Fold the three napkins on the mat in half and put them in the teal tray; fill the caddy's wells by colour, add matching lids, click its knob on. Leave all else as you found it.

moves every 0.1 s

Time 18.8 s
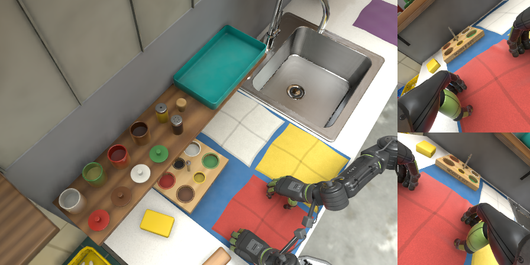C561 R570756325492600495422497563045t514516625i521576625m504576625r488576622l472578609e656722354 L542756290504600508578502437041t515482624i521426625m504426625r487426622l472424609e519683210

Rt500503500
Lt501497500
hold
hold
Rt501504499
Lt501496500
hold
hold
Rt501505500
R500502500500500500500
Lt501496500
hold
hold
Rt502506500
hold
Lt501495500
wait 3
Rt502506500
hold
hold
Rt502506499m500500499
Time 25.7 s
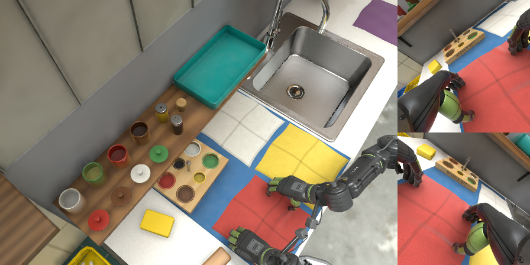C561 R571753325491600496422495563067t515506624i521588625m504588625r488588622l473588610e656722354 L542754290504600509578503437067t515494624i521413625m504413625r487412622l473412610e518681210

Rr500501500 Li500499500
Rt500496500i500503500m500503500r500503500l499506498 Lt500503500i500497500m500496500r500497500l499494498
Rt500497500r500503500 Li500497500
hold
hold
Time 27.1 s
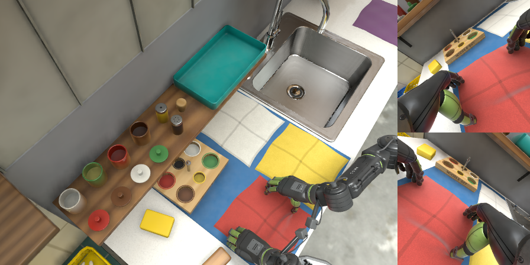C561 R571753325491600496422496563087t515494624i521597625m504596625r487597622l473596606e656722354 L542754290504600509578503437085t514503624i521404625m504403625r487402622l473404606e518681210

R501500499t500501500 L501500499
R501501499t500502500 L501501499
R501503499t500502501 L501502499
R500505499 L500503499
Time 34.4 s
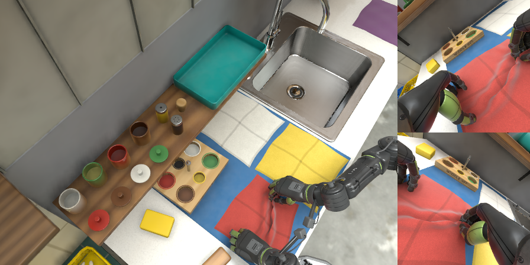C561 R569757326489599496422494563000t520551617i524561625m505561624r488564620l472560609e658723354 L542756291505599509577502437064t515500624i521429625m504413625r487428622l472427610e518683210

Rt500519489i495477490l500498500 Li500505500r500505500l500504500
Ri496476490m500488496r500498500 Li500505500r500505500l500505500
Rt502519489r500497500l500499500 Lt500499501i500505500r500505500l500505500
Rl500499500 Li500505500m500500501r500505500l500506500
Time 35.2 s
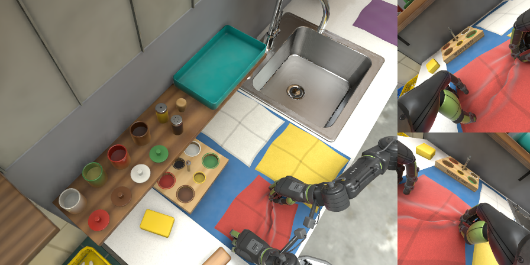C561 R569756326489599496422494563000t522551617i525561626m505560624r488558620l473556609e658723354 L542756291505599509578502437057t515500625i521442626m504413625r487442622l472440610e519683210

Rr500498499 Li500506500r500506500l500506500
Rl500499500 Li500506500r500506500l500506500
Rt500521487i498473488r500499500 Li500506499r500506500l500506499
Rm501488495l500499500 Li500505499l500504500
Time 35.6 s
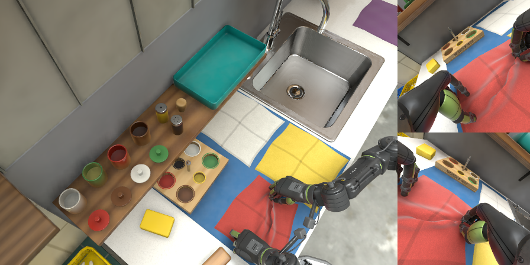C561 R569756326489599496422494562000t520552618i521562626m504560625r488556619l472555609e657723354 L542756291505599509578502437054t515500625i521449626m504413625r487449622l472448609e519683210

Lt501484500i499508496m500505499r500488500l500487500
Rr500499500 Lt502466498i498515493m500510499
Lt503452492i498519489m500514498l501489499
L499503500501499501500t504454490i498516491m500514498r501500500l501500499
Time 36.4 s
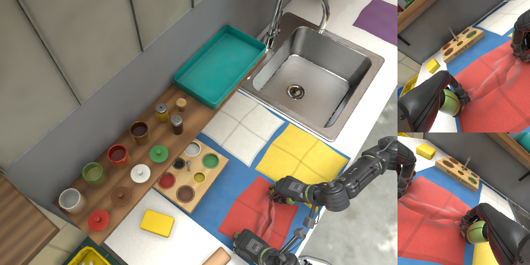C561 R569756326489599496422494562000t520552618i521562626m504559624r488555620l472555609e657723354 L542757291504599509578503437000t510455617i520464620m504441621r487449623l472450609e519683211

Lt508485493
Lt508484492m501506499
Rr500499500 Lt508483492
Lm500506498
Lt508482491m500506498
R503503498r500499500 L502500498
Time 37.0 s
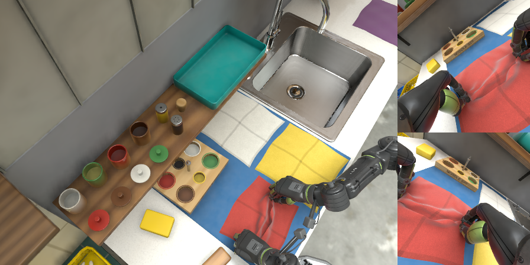C561 R569756326489599496422494562000t520552618i521562626m504559624r488553620l472555609e658723354 L542757291504599510578503437000t510455618i520464620m504443623r487452622l473451609e519683211

R503501499 L502498498
R503498499r500499500 L501494498
R503493499i499472488r500499500 L500490499m500507498
R502488499 L500487499
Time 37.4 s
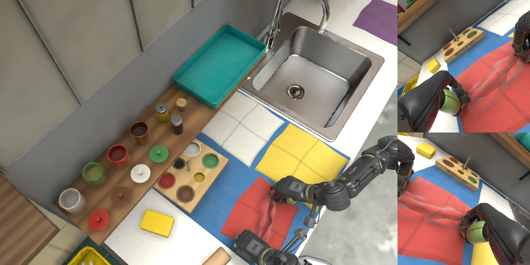C561 R570755326490599495422495563000t520552618i520562626m504558625r488552620l472555609e657722354 L542755291504599509578502437000t510455618i520464620m504443623r487453622l473451609e518682210

R501486500r500499500 L500485500
R500486500t501522487m501489495r500499500l500499500 L500485500
R500484500 L499485500t508482491e500489498
R500482500501500501500r500499500e495491504 L499482499501500501500e500487498
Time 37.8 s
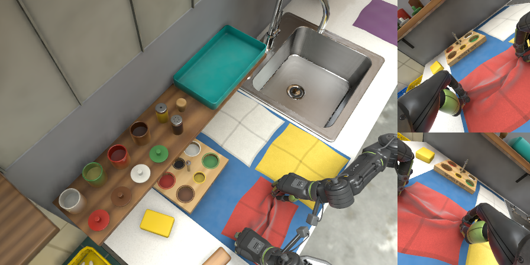C561 R570749326490599495422495563000t519552618i519562626m504558625r488551620l472554609e656720355 L541749291504599509578503437000t510455618i520464620m504443623r487453622l473451609e518678209

R500480500i500471488m500488495r500499500 L500479499
R500477500501500502500t501522486 L500477499502500502500i498511493
R500476500502500502500r500499500 L499477499502500503500
R500476501502500502500i498470487m502488495l500499500 L500476500502500503500
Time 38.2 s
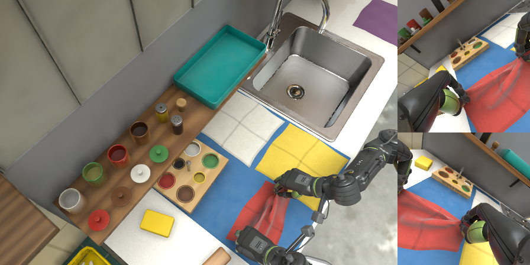C561 R570740326487599497422492563000t521552618i522562627m503556625r488550620l472554609e653716357 L541739291501599512578506437000t510454618i520463620m503443624r487453622l473451609e519673207

R500476501502499502500t500523486r500499500 L500475500502500503500
R501476501502499502500r500499500 L500477499502500502500e502485496
R501478500502500502500m500489494 L500478500502500502500
R500481500501500502500r500499500 L500481499502500503500
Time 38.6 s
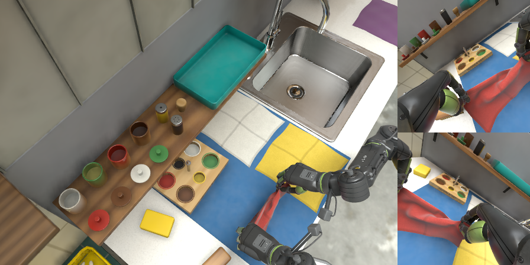C561 R569730327484599500422488562000t521552618i522562627m504556626r488549620l472553609e651712358 L540729291498599515577511438000t510454618i520464620m503443624r487453622l473451609e519667205

R500483500501500502500 L500484499
R500487500501500501500t500523485r500499500l501499500 L500487499501499501500
R500491500501500501500i497469487r500499500 L500491499501499501500
R501495500 L500495500501500501500
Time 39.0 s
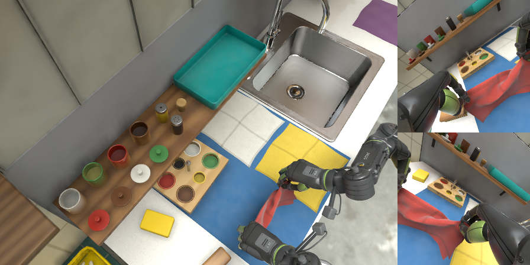C561 R569724328482598501423485562000t521552618i522562627m503555625r488548620l473552609e650710359 L540724291495598517578514439000t510454618i520463620m503443624r487453622l473451609e520665204

R501497499t500524485r500499499
Rm502491495r500499499 L501498499
Rr500499500
Ri496469486m501491495 L501499499
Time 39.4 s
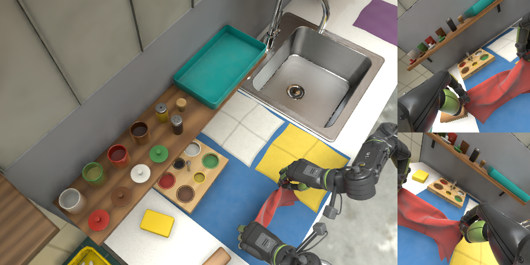C561 R569724328482598501423485562000t522552619i523562627m504554624r488547619l473552609e649710359 L540723291495598517577515439000t510454618i520463620m503443624r487453622l473451609e520665204

hold
Rr500499500
Ri496468486l500499500
Rt499524484m501497499
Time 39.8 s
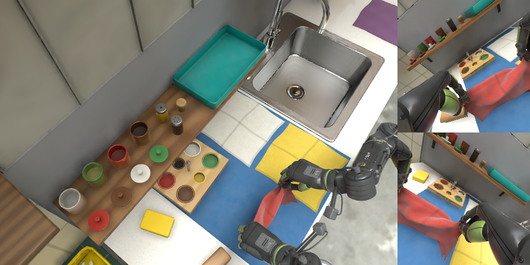C561 R569724327482598501422485561000t521553619i523562627m504546620r488546619l473552609e650710359 L540723291495598517577515439000t510454618i520463620m503443624r487453622l473451609e520665204

Rt500525484r500499500
hold
Ri497468486
Rm500498499r500499500l500499500
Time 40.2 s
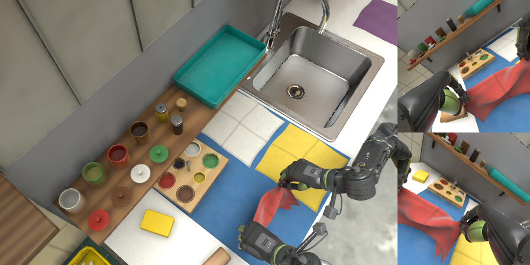C561 R569724327482598501422485561000t520553619i522563628m505546621r488545619l473551609e650710359 L540723291495598517577515439000t510454618i520463620m503443624r487453622l473451609e520665204

hold
hold
Ri497467485r500499500
hold
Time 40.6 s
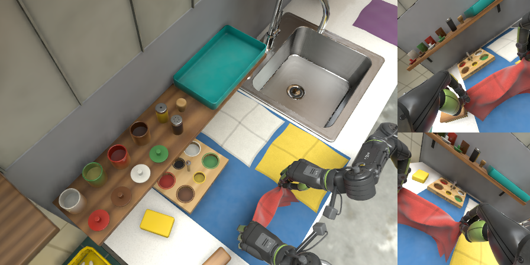C561 R569724327482598501423485562000t519553619i522562628m505546621r488544620l473550609e649710359 L540723291495598517577515439000t510454618i520463620m503443624r487453622l473451609e520665204

hold
Rr500501500
Rr500502501
Rr500501500
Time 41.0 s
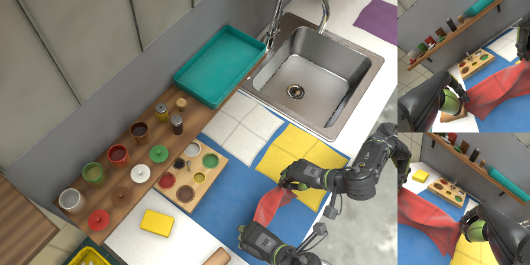C561 R569724327482598501423485561000t520553619i523562628m505546621r488544620l473550609e649710359 L540723291495598517577515439000t510454618i520463620m503443624r487453622l473451609e520665204

Rr500499499
Rr500498499
Rt501525483
hold
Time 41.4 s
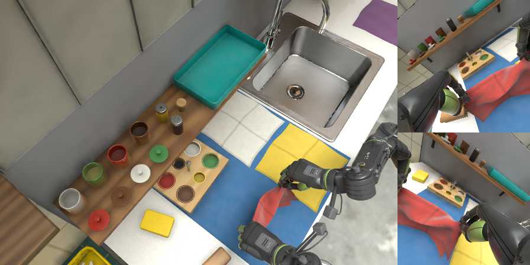C561 R569724327482598501423485561000t519553619i523562628m505546621r488543619l473550609e649710359 L540723291495598517577515439000t510454618i520463620m503443624r487453622l473451609e520665204

Rr500501501
hold
Rr500502501
hold
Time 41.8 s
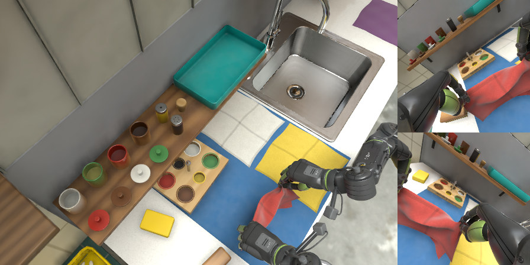C561 R569724327482598502422485561000t519553619i523562628m505546621r488544620l473550609e650710359 L540723291495598517577515439000t510454618i520464620m503443624r487453622l473451609e520665204

hold
Rr500499499
Rr500498499
hold
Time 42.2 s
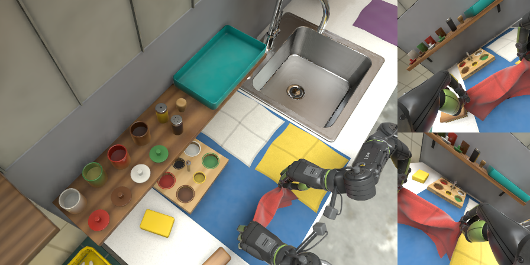C561 R569724327482598501423485561000t519553619i523562628m505546621r488544620l473550609e649710359 L540723291495598517577515439000t510454618i520464620m503443624r487453622l473451609e520665204

hold
Rr500501501
hold
hold
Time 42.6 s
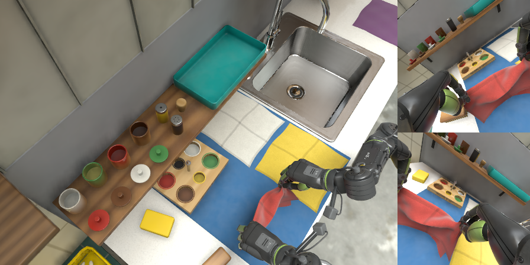C561 R569724327482598501423485562000t519553619i523561628m505546621r488544620l473550609e649710359 L540723291495598517577515439000t510454618i520464620m503443624r487453622l473451609e520665204

Rr500501500
hold
hold
Rr500498499
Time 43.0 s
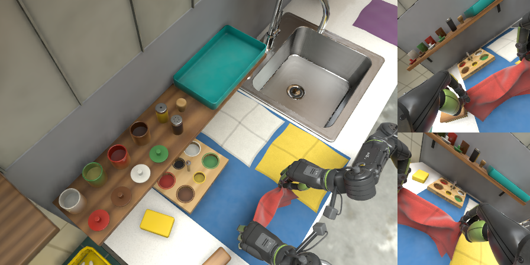C561 R569724327482598501423485562000t519553619i523562628m505546621r488545620l473550609e649710359 L540723291495598517577515439000t510454618i520464620m503443624r487453622l473451609e520665204

hold
hold
Rr500501501
Rr500502501
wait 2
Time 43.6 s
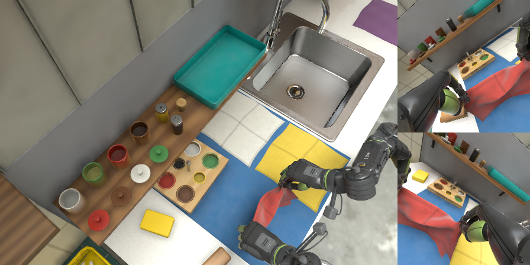C561 R569724327482598501423485562000t519553619i523561628m505546621r488545620l473550609e649710359 L540723291495598517577515439000t510454618i520464620m503443624r487453622l473451609e520665204

R499501500r500499499 L500500500
R498503501 L498502501
R496506503 L496505503
R494509504r500499500 L494508504
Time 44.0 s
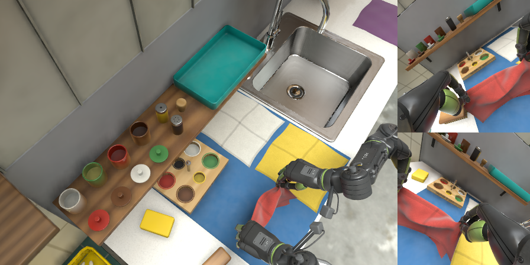C561 R567726329482598501423485562000t519553619i523561628m505546621r488544619l473550609e650711358 L538725292495598517577515439000t510454618i520464620m503443624r487453622l473451609e520666205

R492512506 L492510505
R491513506 L491511506
R490514506r500502501 L490511506
R490514507 L490512506
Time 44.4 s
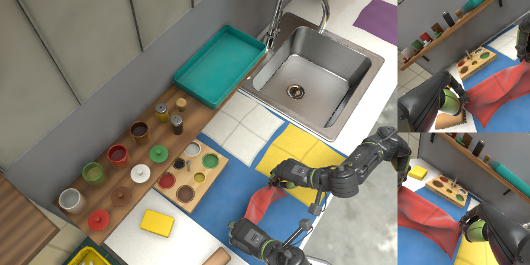C561 R563732331482598501423485562000t519553619i523561628m505546621r488544620l473550609e650713357 L534730295495598517577515438000t510454618i520464620m503443624r487453622l473451609e519669205

R491513507 L490511507
R492512506r500499499 L491511507
R492510506 L492510506
R492510506500500500500 L492510506500500500500e500504505
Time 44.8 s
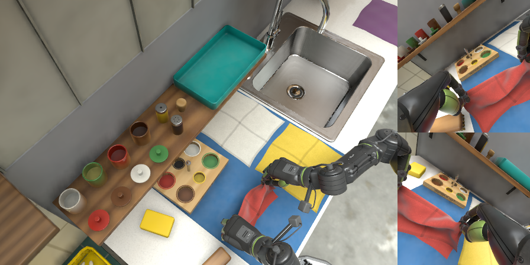C561 R559738335482598501423485561000t519553619i523561628m505546621r488544619l473550609e650716356 L529736299495598517577515438000t510454618i520464620m503443624r487453622l473451609e519673207

R492511507499500499500r500499500 L491511506499500499500e500503505
R491511508 L491511507499500498500e500504505
R490511508499500498500 L491512508499500498500
R490511508498500498500r500502501 L490512508499500498500
